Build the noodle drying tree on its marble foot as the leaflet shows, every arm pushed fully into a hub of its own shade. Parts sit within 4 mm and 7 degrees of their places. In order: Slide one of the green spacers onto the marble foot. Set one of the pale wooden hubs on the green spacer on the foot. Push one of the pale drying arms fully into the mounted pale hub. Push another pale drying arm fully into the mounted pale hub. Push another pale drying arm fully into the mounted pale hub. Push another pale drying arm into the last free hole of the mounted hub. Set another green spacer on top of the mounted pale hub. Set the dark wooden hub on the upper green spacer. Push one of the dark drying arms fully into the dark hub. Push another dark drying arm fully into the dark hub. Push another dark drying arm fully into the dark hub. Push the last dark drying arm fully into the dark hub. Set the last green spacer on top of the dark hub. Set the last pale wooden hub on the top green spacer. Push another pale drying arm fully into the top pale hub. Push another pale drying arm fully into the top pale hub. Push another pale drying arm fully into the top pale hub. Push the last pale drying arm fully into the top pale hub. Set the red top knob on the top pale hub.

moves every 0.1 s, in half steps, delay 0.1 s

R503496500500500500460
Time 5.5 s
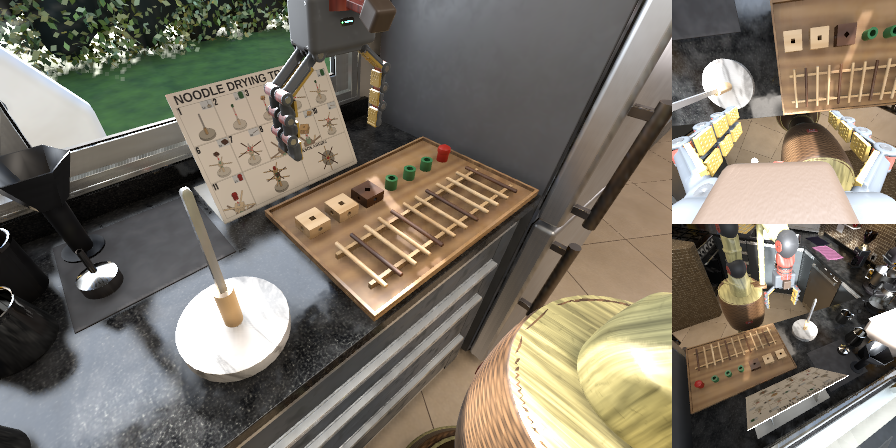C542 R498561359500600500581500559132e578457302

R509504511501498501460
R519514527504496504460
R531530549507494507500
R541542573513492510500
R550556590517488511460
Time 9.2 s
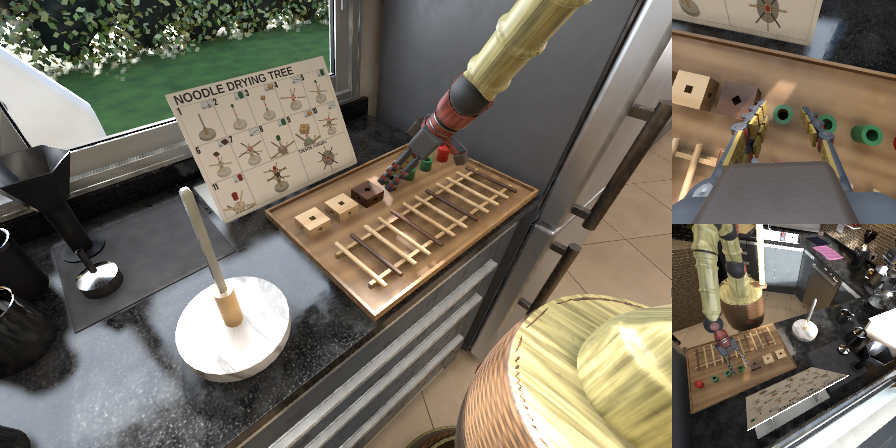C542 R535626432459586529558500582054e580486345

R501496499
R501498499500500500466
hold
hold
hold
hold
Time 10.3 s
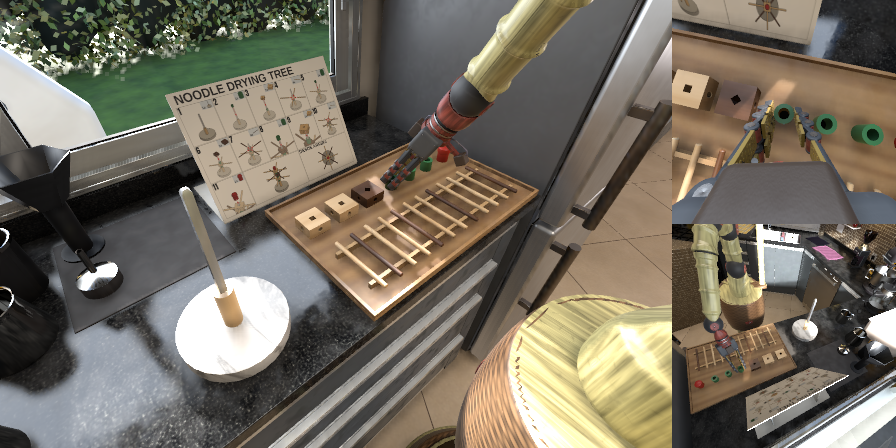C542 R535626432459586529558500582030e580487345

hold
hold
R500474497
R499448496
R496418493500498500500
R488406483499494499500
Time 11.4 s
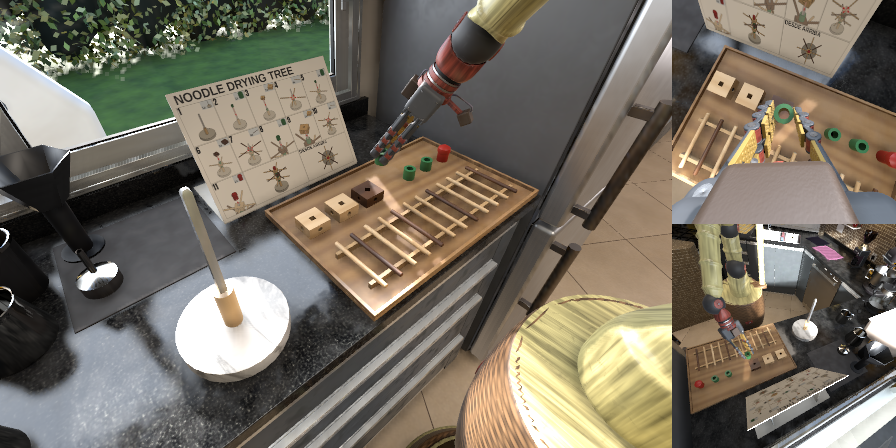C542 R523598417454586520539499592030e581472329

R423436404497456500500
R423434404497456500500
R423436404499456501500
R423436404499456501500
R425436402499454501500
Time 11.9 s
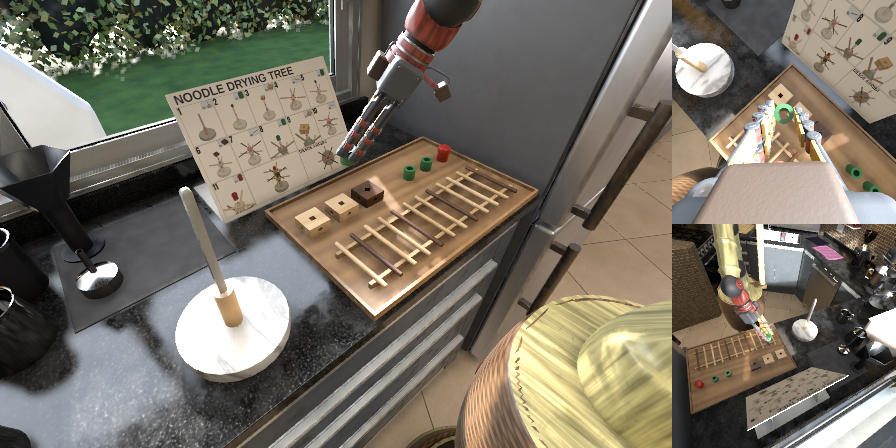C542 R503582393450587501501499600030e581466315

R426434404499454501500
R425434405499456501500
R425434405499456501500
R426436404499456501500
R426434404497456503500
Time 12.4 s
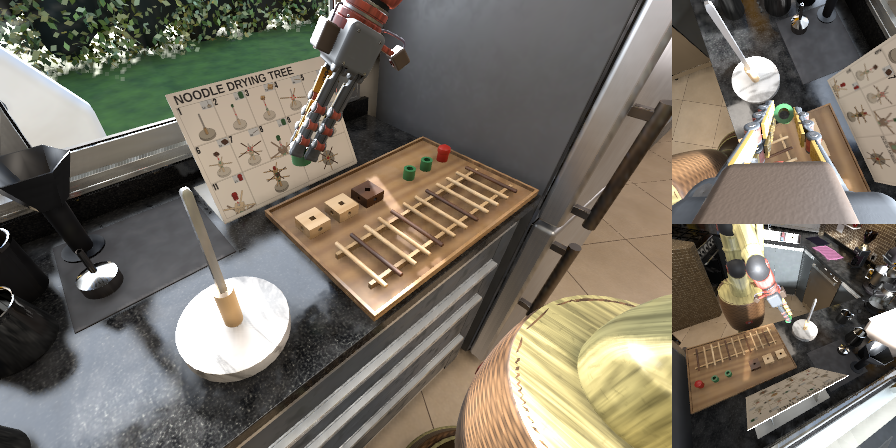C542 R483566368454587483463499593030e579463308

R426434404496456501500
R425434405497456500500
R428436408499456501500
R435444415499460501500
R445456425497466503500
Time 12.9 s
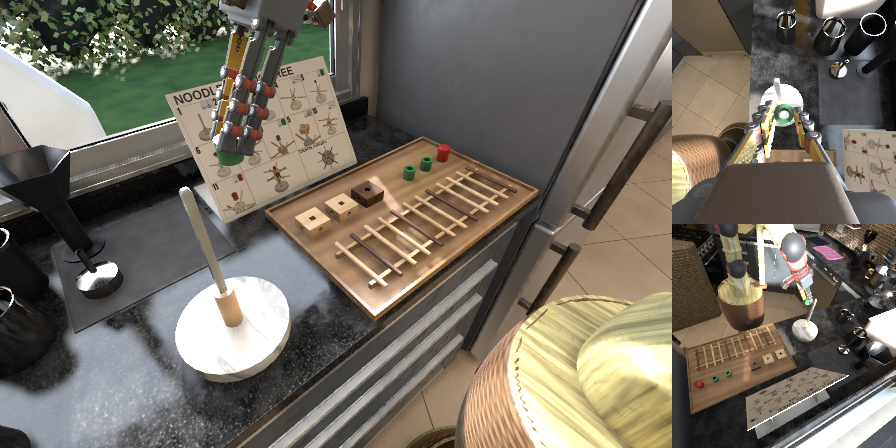C542 R464550343465587466430500572030e572462307

R458476443497474503500
R474494461497482503500
R487512479499490501500
R496520490499494501500
R501514496
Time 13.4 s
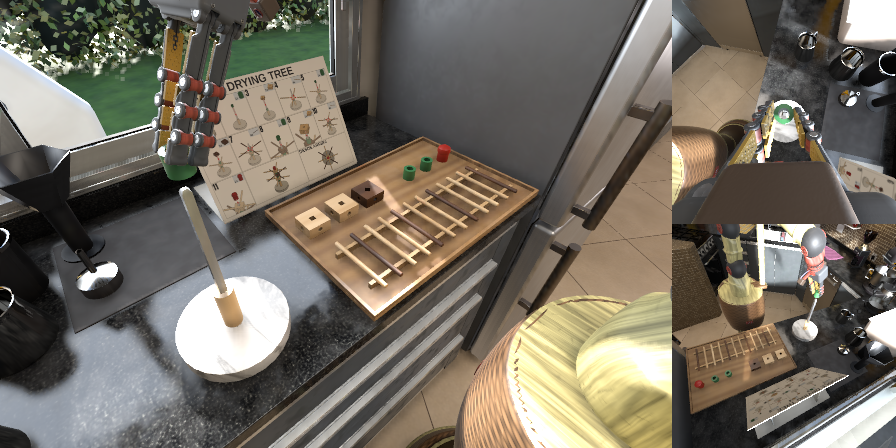C542 R455548332471587460419500558030e564464308

hold
hold
hold
hold
hold
R506496500
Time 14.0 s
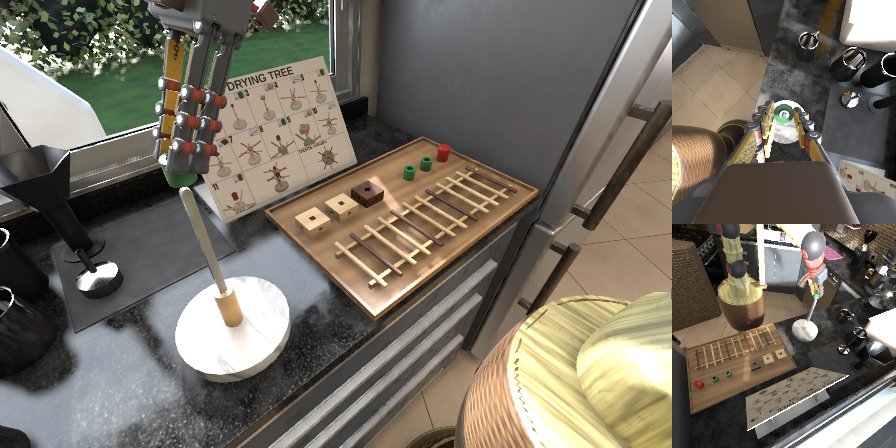C542 R455549332471586459418500558030e563464309

R506496500
hold
hold
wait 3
R503498500
R501502499
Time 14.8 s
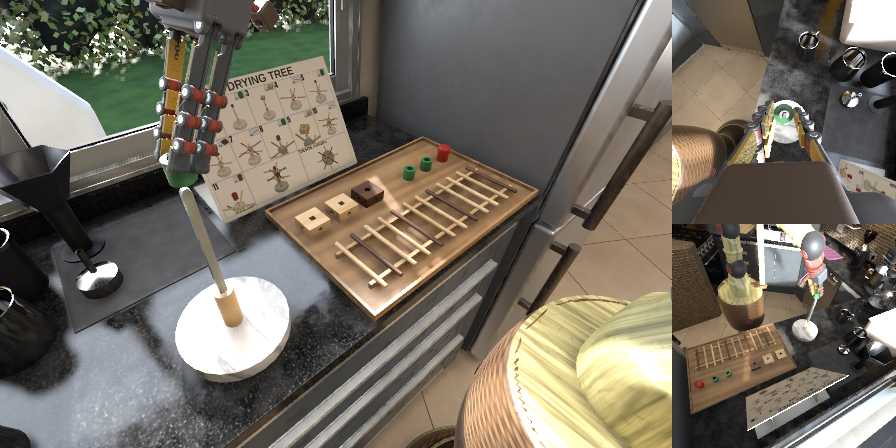C542 R455549332471586459418500558030e564464309

R500506497499500501500
R500508497
R501508499
R504508499
R504508499
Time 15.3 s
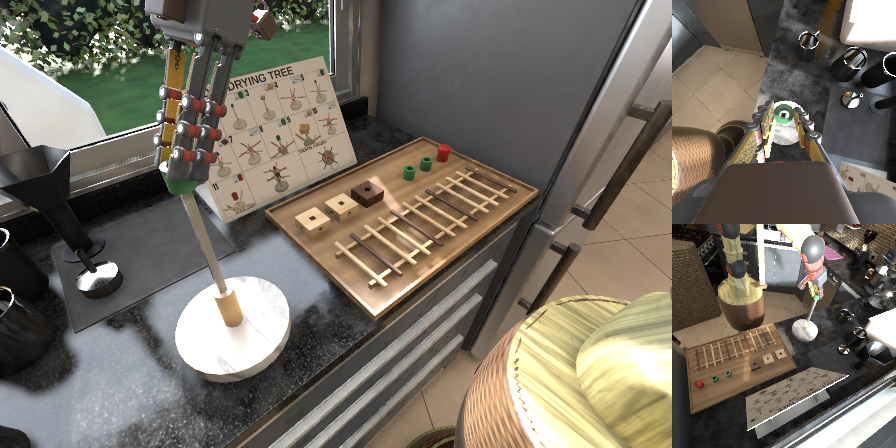C542 R454552332470586459418500558030e563465309

R504508499
R503506500
R503508500
R503504500
hold
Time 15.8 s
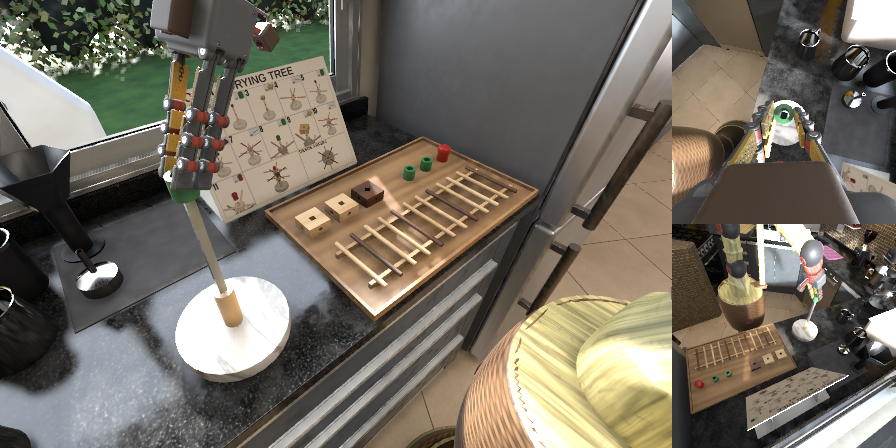C542 R454555331470586459418500558030e562465309

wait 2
R504498499
R504508499
R504526499
R503546500
R503564500
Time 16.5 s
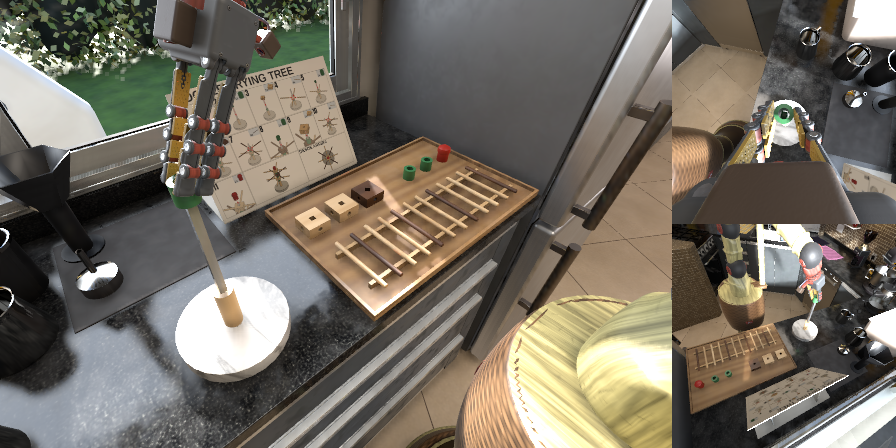C542 R454558331470586459418500558030e562466310

R503574500
R503574500
R504574499
R504574499
R503576500
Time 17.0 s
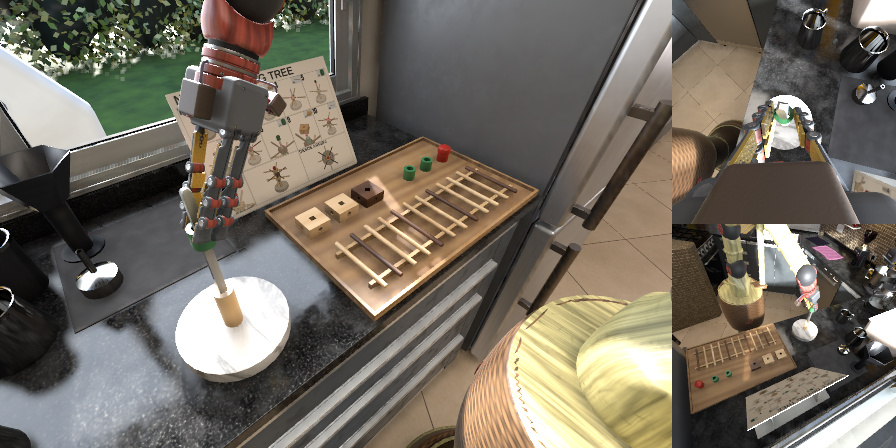C542 R454577331471586458418500558030e556470313

R503574500
R506568500
R506556500
R503540500
R503526500
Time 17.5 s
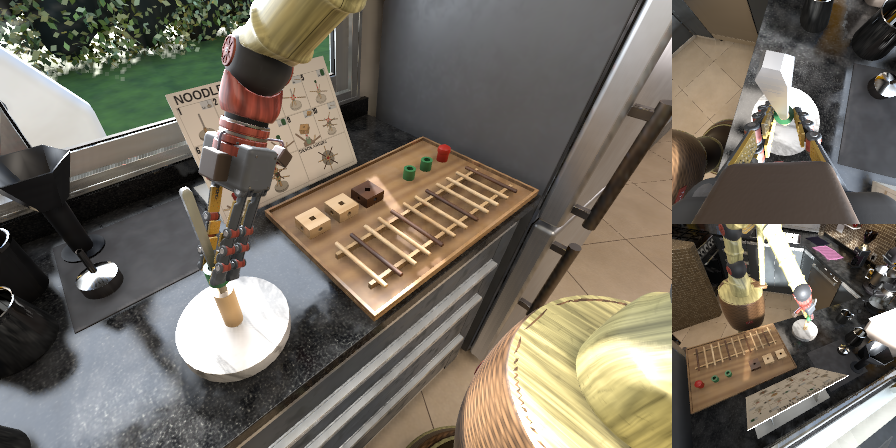C542 R454596331471586458418500558030e549476317

R503514500500500500514
hold
hold
hold
hold
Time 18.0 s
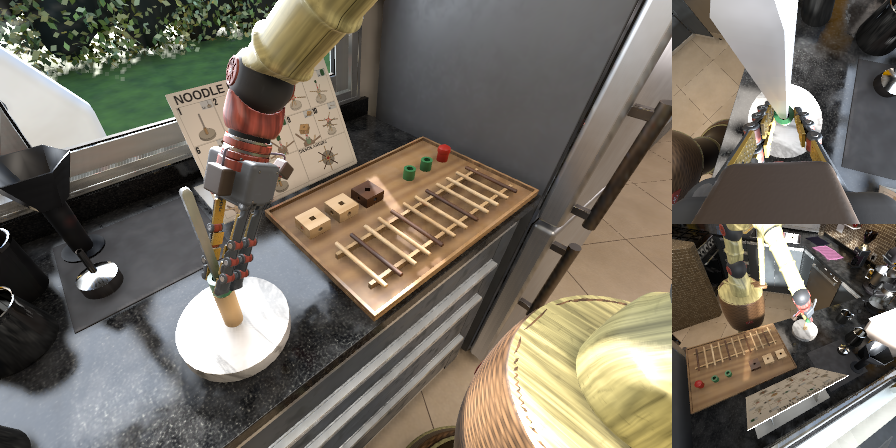C542 R454601332471586458418500558034e547478318

hold
hold
hold
R514486514
R526476531
R541466553
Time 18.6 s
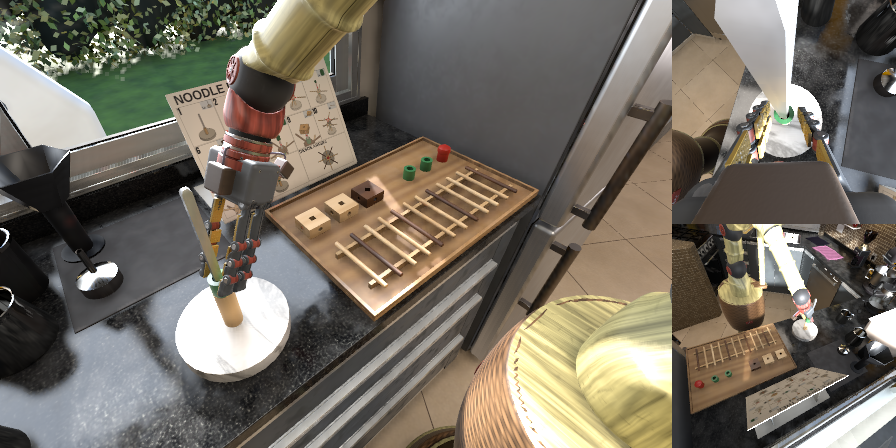C542 R455600332471586459418500558044e548477318

R551466568500502500529
R552482584500508500500
R550506595500512500500
R551524605501514499500
R551528611501516499500
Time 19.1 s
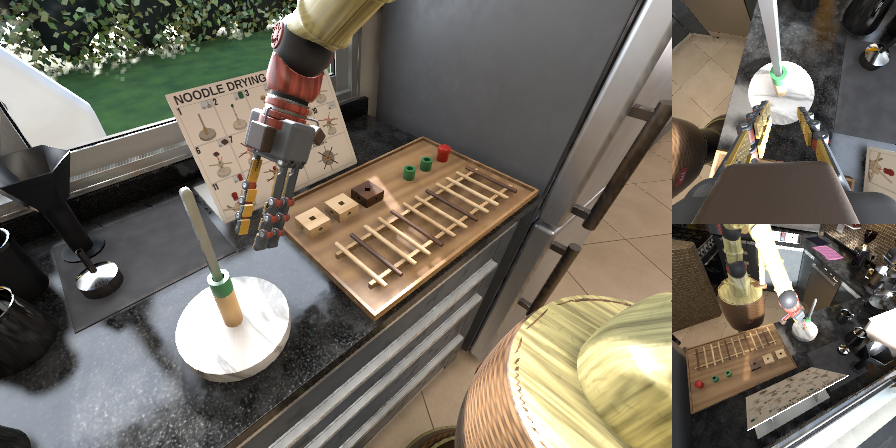C542 R466596352468586460421500562044e554476324

R553528612501518499500
R554528611501518499500
R553530607503518500500
R547532598503516500500
R538536579503512500500
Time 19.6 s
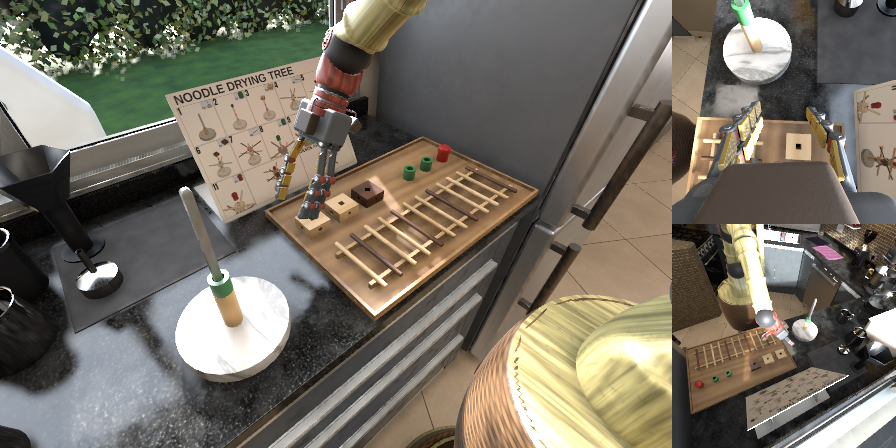C542 R479604381463586465432500573073e557482338

R526538556501508499500
R516538532501506499500
R509532514
R506518503
R503504500
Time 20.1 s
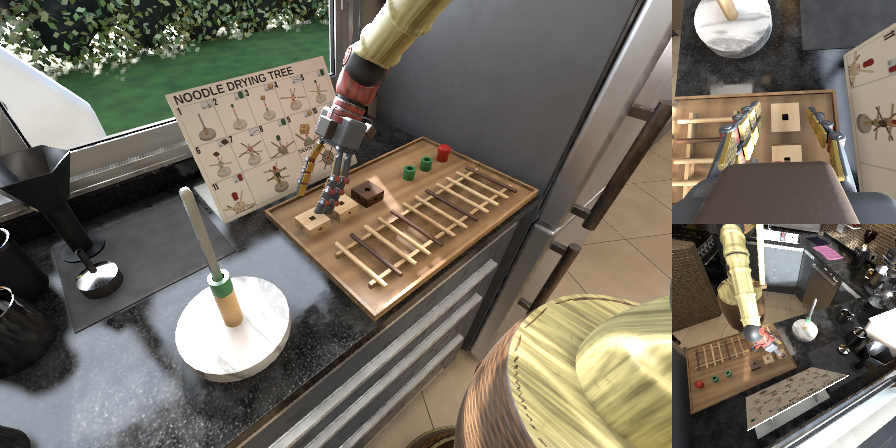C542 R485614395461586468437500578073e557488348

Re492498509
hold
hold
hold
hold
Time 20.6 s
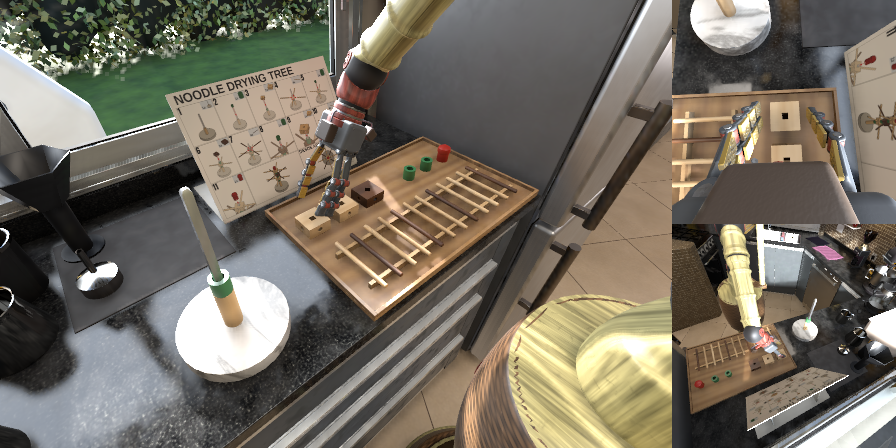C542 R485615395461587468437500578073e557488348

R501512499
R501530499
R501540499
R500536500
R501530499
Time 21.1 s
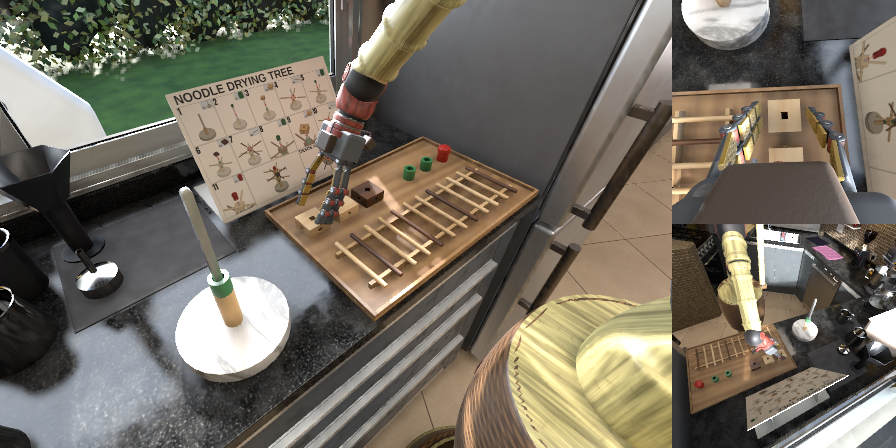C542 R485622395461586468437500578073e555491351

R504522499
R504510499
hold
hold
R501496499500500500473
hold
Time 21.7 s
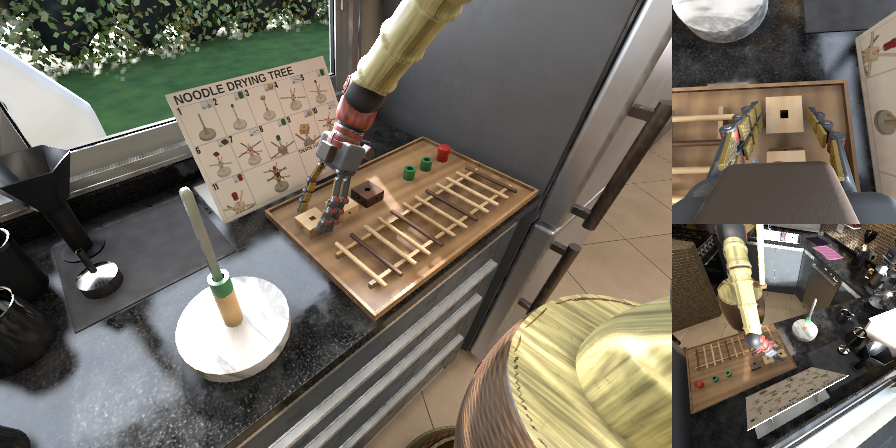C542 R485626395461587468437500578073e554494352

R503496500
hold
hold
hold
hold
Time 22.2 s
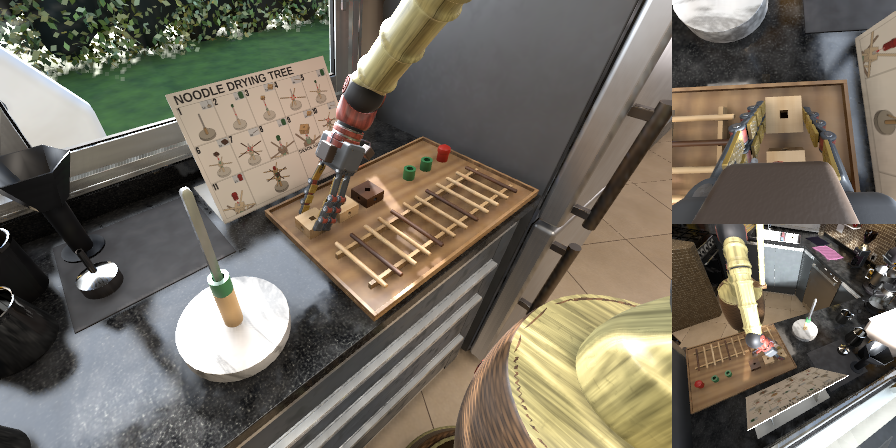C542 R485626395461587468437500578057e554494352

hold
hold
hold
R501474499
R501448499
R500412494
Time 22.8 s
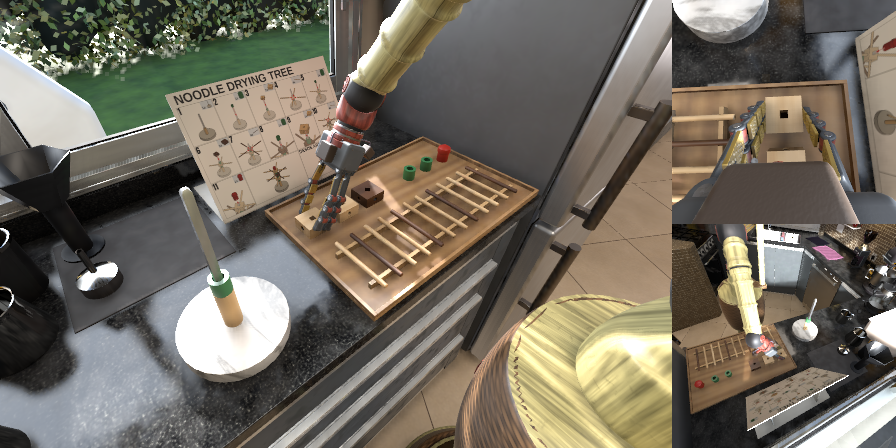C542 R485625395461586468437500578057e554493352

R498392484
R487380465
R476382444
R468386430
R463388423
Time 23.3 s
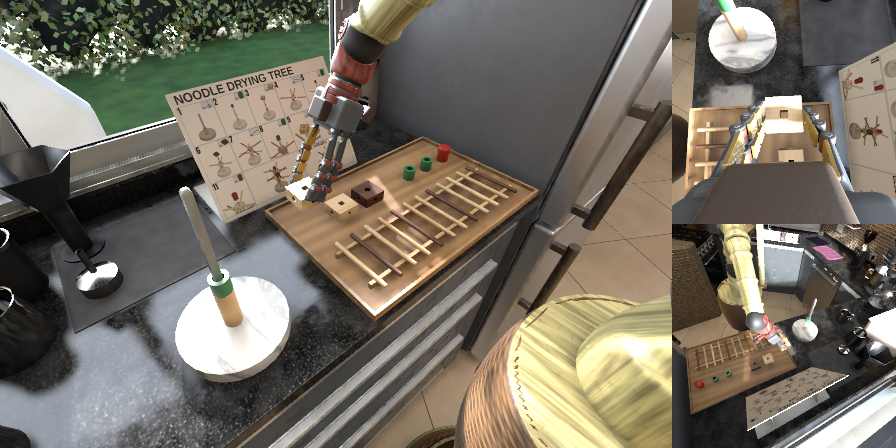C542 R482599388461587469437500578057e560479338

R463390423
R463390423
R466390423
R465392421
R463394417500498500500
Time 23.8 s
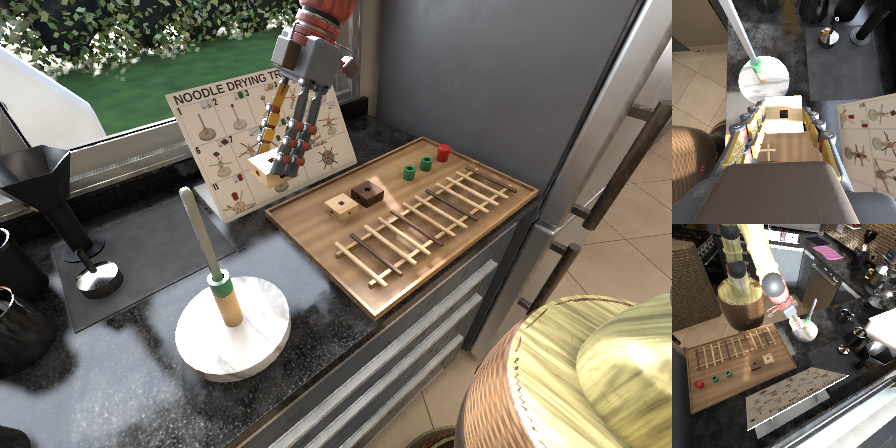C542 R472571368461587469437500578057e566468320

R460398414
R457406409
R457420406499500501500
R459446410
R466474420
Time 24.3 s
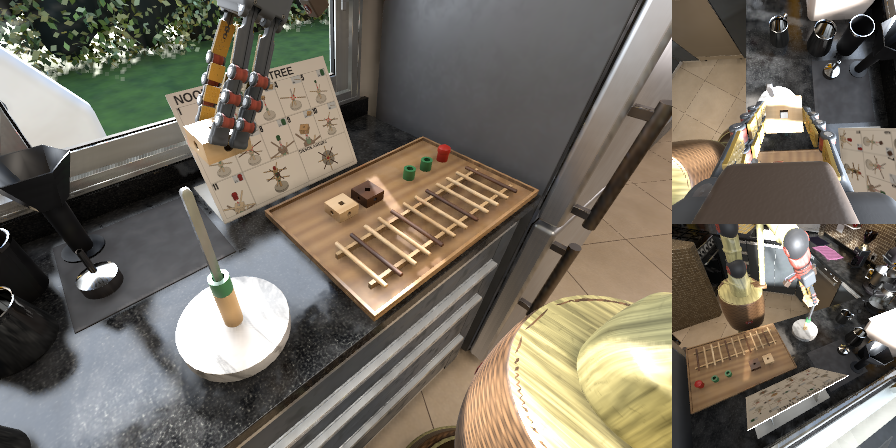C542 R461546344462587470437499578057e571462307

R476502444
R488520469
R496528487
R500526497
R503514497
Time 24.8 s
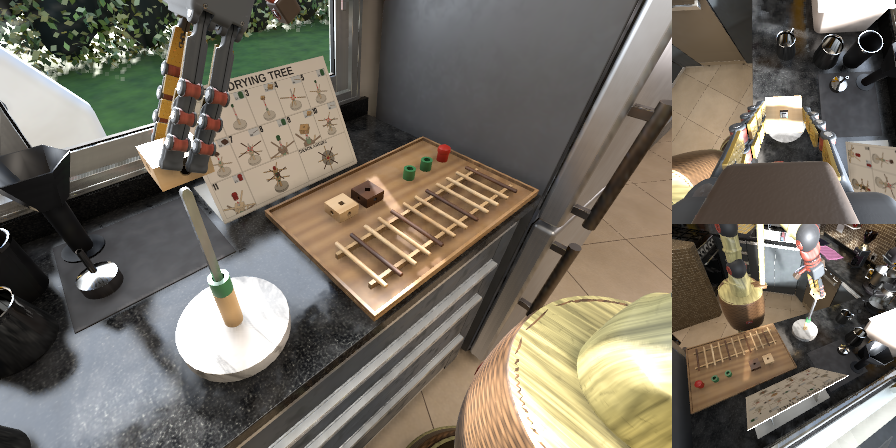C542 R455547331462587469437500577057e571462304

hold
R504496499
hold
hold
hold
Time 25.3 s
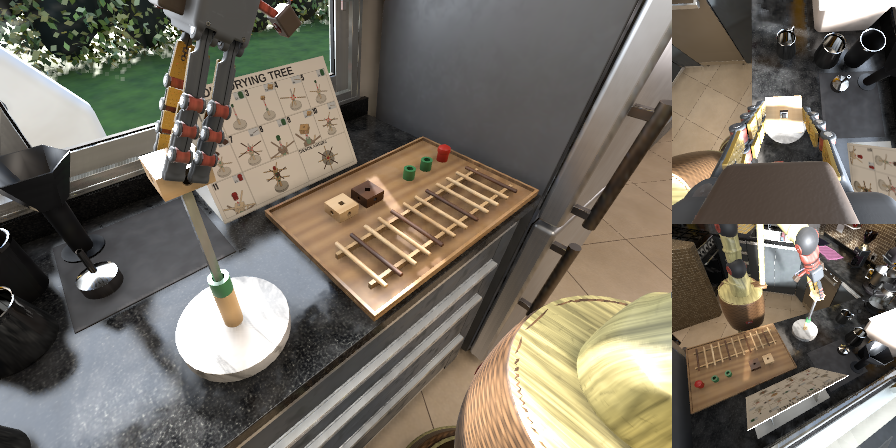C542 R455549331461587469437500577057e570462304

hold
R504496499
hold
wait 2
R503498500
R501502499
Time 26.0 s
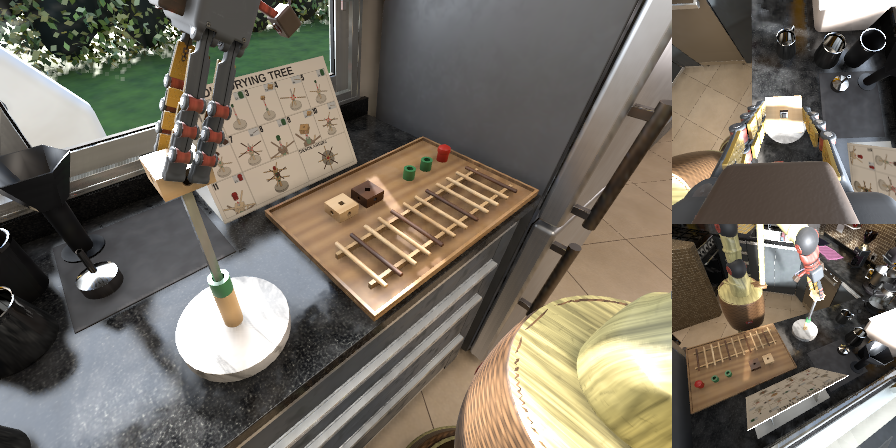C542 R455550331462587469437500577057e570462304

R503506497
R503508497
R504508499
R503506500
R503506500
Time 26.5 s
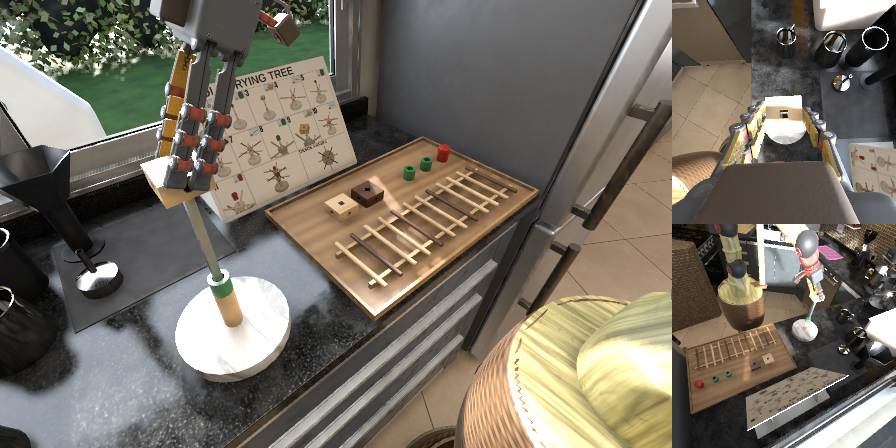C542 R455552331462587469437500577057e570462304

R503506500
R504508499
R504508499
R504504499
hold
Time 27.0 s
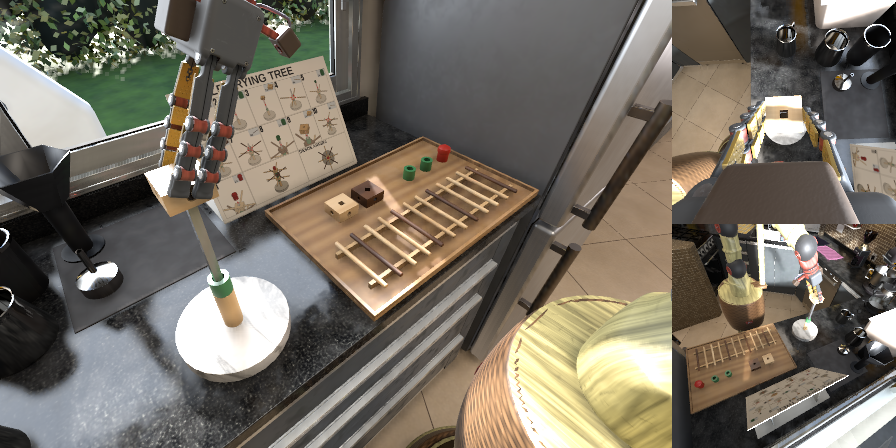C542 R455555331462587469437500577057e569463304

hold
R504516501
R504538501
R503562500
R503570500
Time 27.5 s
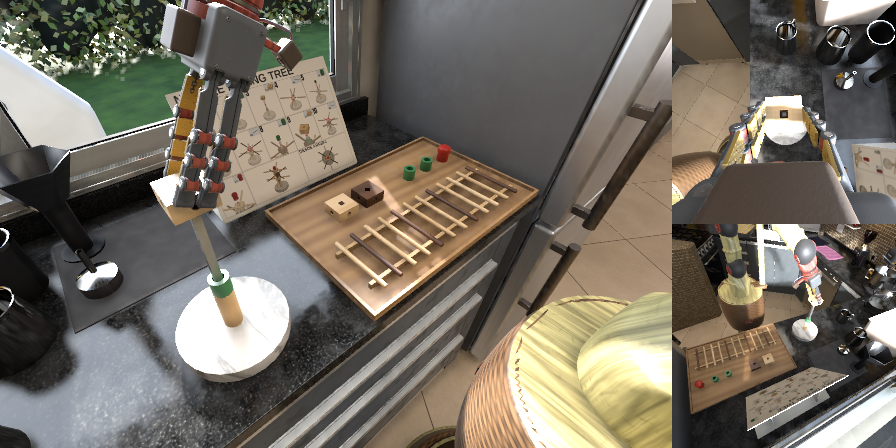C542 R455559331462587469437500577057e568464305

R504576499
R504574499
R504576499
R503574500
R503564500
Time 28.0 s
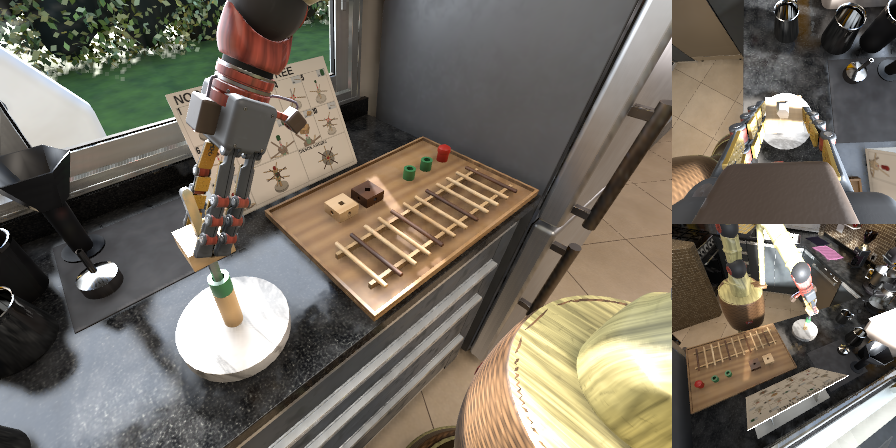C542 R455580331462587469437500578057e561468309

R504552499
R504534499
R504520499500498500513
R503506500
hold
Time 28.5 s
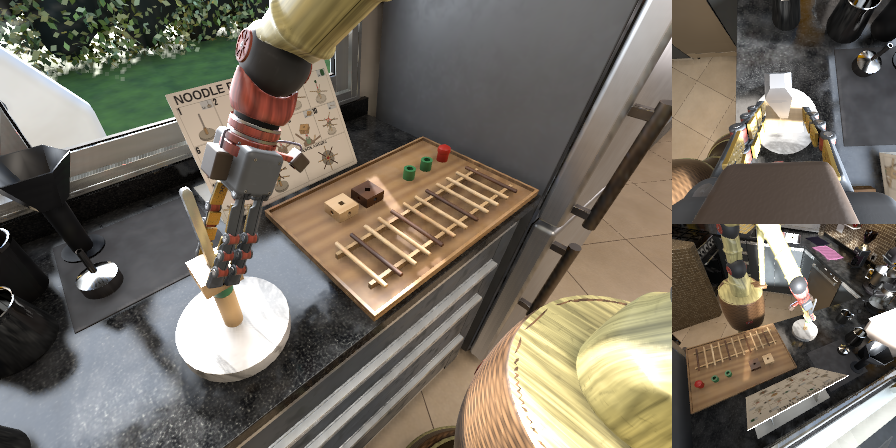C542 R455593331462587469437500577057e556472312

hold
hold
hold
hold
hold
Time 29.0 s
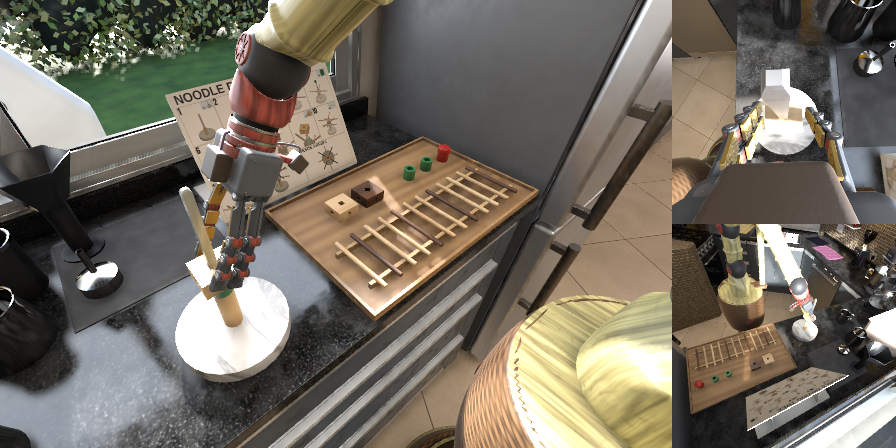C542 R454594331462587468436500577070e556472312

hold
hold
R520486514
R540474528500502500500
R559466543503510500500
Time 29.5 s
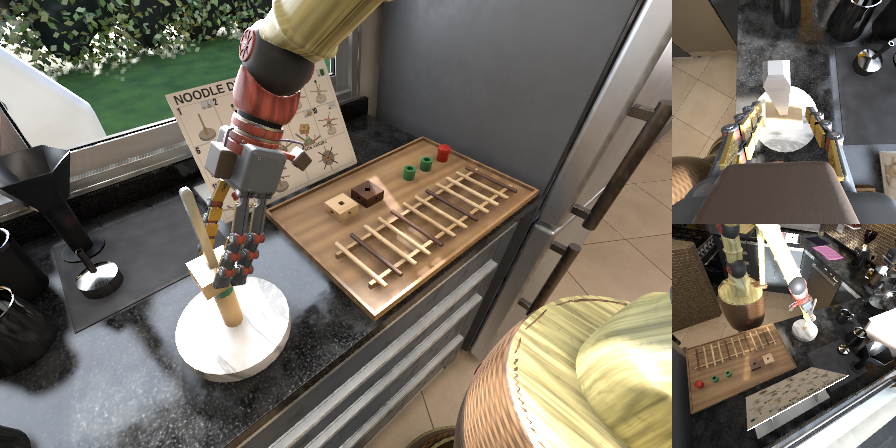C542 R457592333462587468436500577070e557472312

R570472548506520497460
R572492547511540491460
R567516540515558487460
R561528531515564484500
R556530529514562483460
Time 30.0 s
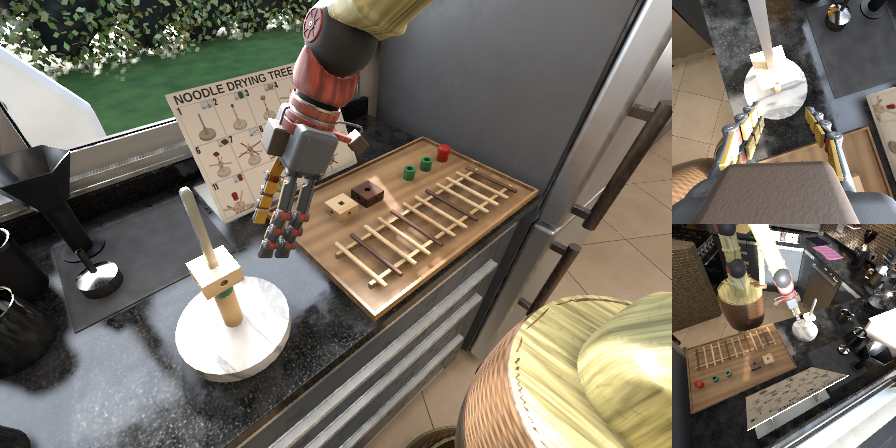C542 R474591344460591489465496593066e571466306

R553530529512558481465
R553530529510556481500
R553528529510558481500
R556528529508560480500
R561530529505564477500
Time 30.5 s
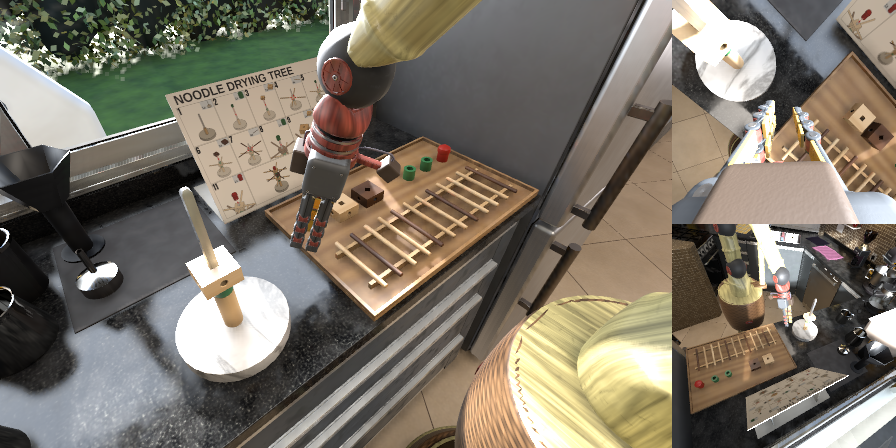C542 R487599352477596514515489598028e573464303

R566536530502568474500
R568540533501572473500
R566544533498568476500
R558548526497558480500
R544550518495544485500
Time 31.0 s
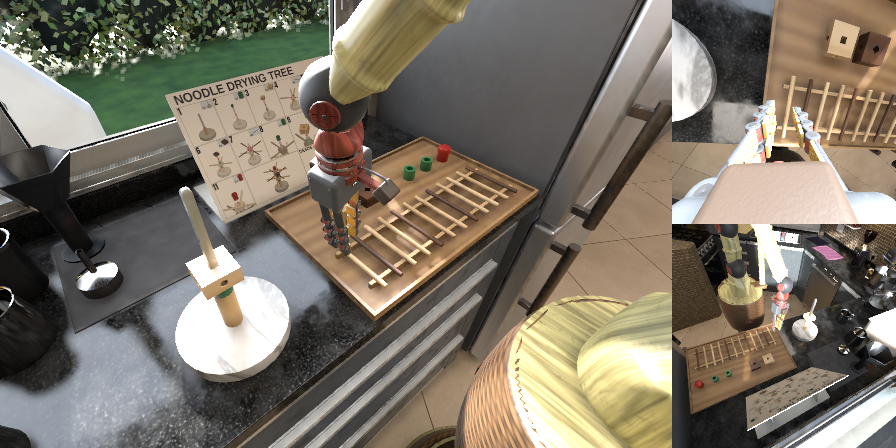C542 R503610360508598518565481574028e563468309

R527546509498526490500
R514532503500512494500
hold
hold
R503496500
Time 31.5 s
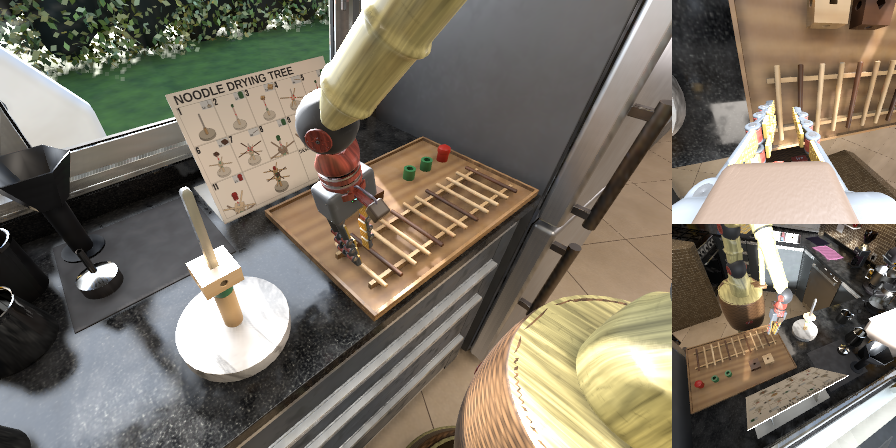C542 R508619362518597515575477562028e555473315

Re487492510
hold
hold
hold
R504512499
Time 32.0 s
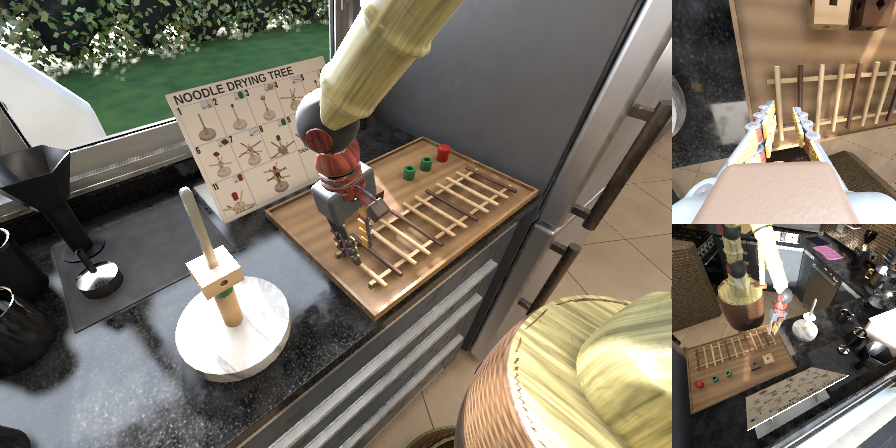C542 R508619362518597515575477562028e554472316

R504526499
R506532500
R503528500
R503524500
R503518500
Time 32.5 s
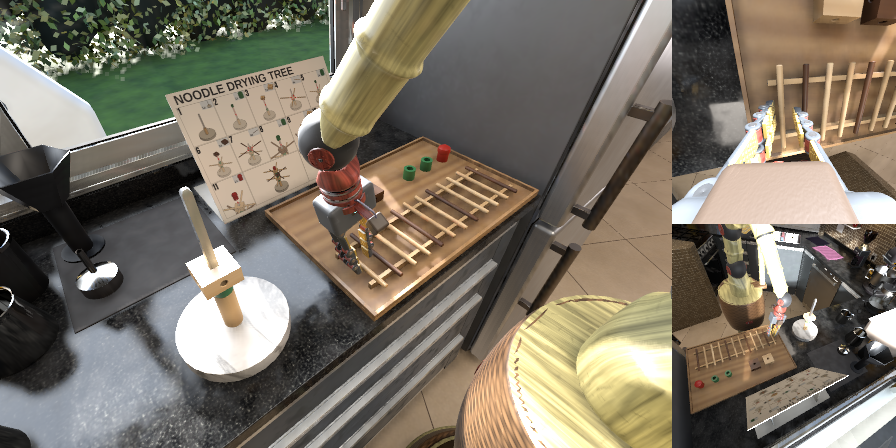C542 R508626362518597514575477562028e551475318

R503508500
hold
hold
R501496499501500501472
hold
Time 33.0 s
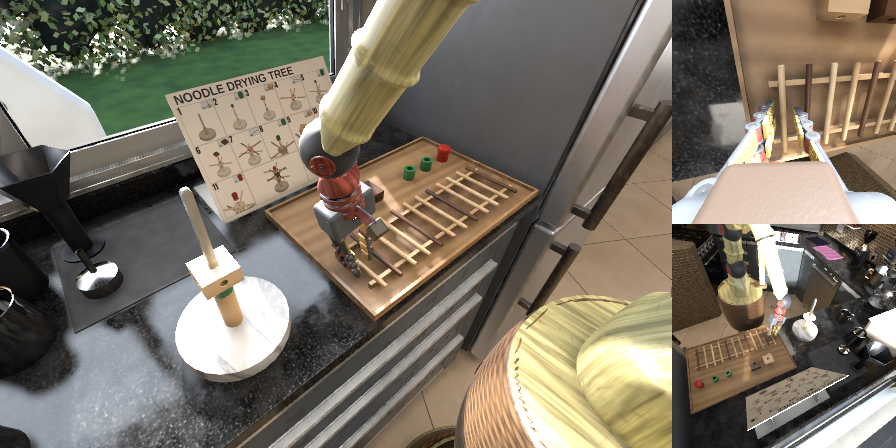C542 R508628362518597515575477562028e549477319

R504498499
hold
hold
hold
hold
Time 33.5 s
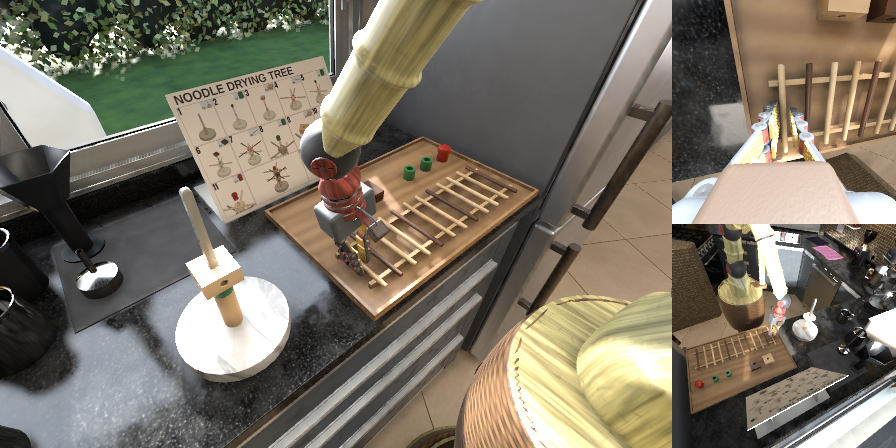C542 R509628362518597515575477562011e550477319

hold
hold
hold
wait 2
R503472500
R500446497499502501500
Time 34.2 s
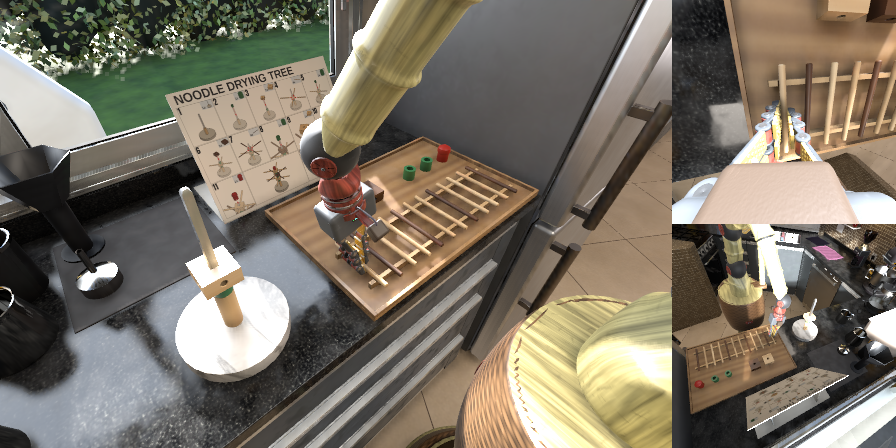C542 R509628362518597515575477562008e550477319

R491418486499508501500
R481410471497516500500
R454410447497528503500
R434422425496538504500
R423428412494546506500
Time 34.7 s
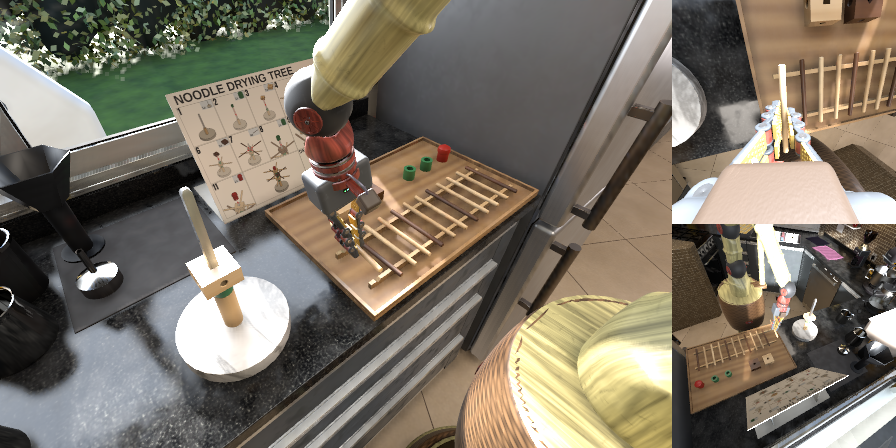C542 R504609356517598512582479553008e558469311

R421430409496548507500
R422430408496550507500
R423432407496550507500
R421432407497550509500
R416434408497550509500
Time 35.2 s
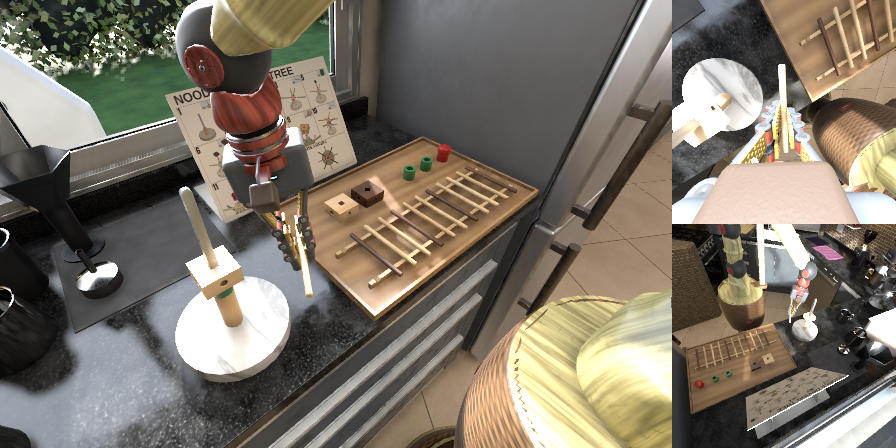C542 R483591333515599503598484514008e556466303

R411442411499552510500
R402454417499556510500
R393476427500560511500
R386498440502560510500
R383526460502558510500
